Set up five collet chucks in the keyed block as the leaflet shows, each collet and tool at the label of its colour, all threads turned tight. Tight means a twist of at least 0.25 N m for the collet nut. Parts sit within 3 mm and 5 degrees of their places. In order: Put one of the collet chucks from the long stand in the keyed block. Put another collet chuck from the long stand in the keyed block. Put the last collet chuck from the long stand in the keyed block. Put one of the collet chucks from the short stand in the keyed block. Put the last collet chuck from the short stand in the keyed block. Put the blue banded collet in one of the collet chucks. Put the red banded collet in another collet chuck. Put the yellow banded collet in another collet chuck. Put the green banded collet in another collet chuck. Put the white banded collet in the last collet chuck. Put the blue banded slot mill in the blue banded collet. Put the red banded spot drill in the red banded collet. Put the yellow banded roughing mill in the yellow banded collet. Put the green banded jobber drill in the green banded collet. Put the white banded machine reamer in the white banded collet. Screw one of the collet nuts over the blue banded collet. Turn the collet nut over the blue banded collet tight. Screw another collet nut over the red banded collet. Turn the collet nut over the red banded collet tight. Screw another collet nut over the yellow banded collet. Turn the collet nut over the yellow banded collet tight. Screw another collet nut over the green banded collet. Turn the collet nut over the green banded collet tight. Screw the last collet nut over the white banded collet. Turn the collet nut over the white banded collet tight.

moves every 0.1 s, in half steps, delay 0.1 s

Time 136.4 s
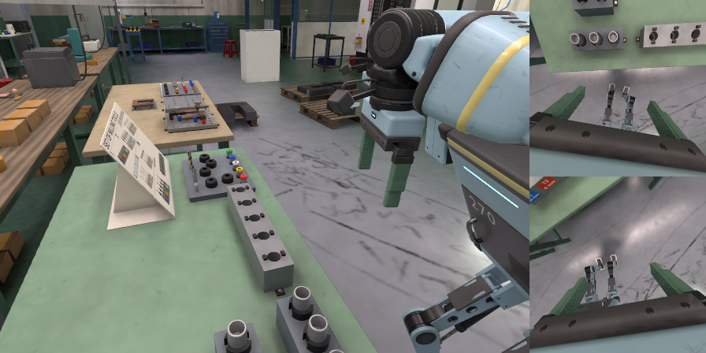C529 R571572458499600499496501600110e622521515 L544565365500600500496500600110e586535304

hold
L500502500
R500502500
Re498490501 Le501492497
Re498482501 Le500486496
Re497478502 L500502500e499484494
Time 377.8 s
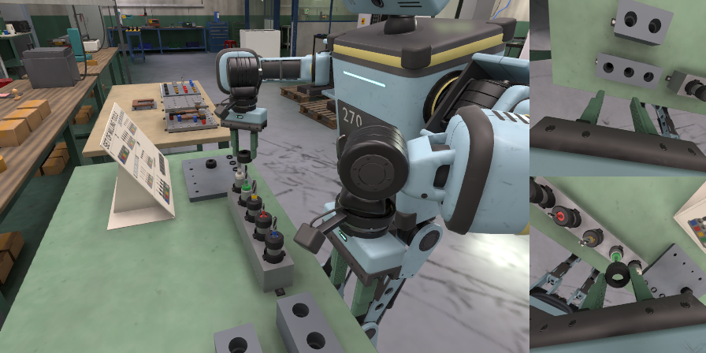C529 R486590443499600499405499531041e478548520 L528593332500600500469500595046e603535313

hold
hold
R500512500500496500500
R498526501500490500500
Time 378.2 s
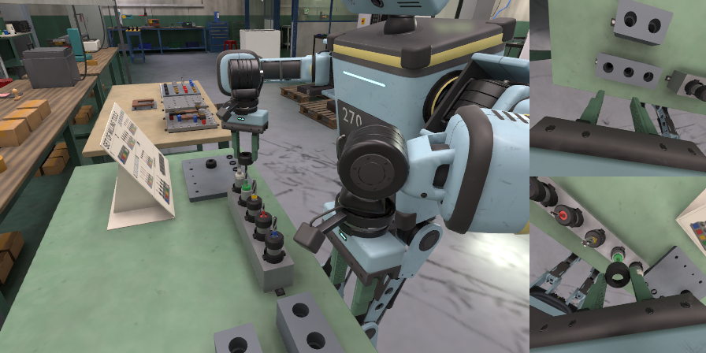C529 R487590442499600499405499530041e478549519 L528593332500600500469500595046e603535313

R499536503500486500500
R500542500500482500500e502514503
R500552500500480500500
R500558500500478500500
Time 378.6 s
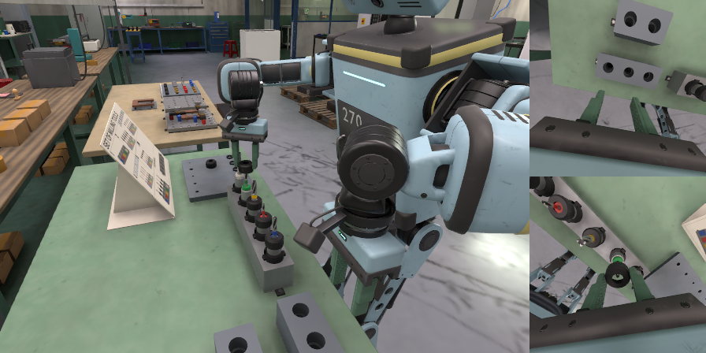C529 R487598442499600499402499520041e478552520 L528593332500600500469500595046e603535313

R500556500500486500500
R500546500500494500500
R500532500
R500522500500508500500
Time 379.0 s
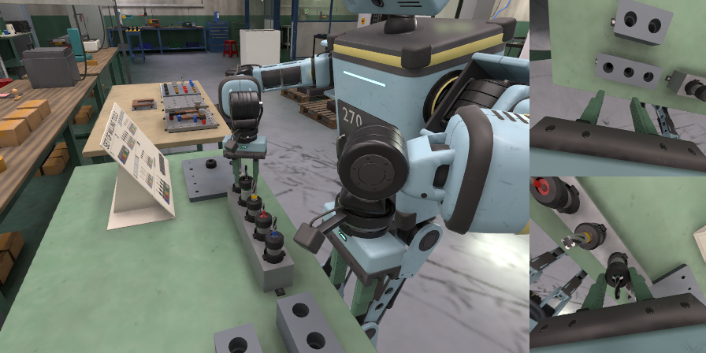C529 R487609442499600499400500509041e479558520 L528593332500600500469500595046e603535313

R500510500500550500500
R500502500500592500500
R500500500500610500500
R500500500500612500500
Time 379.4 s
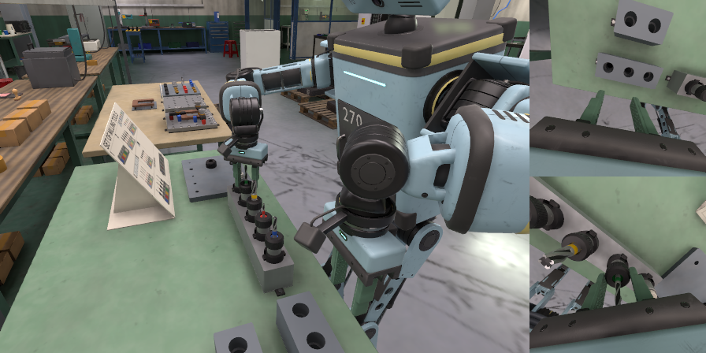C529 R487613442499600499410500544041e479560520 L528593332500600500469500595046e603535313

R500500500500614500500
R500500500500614500500
R500500500500612500500
R500502500500612500500
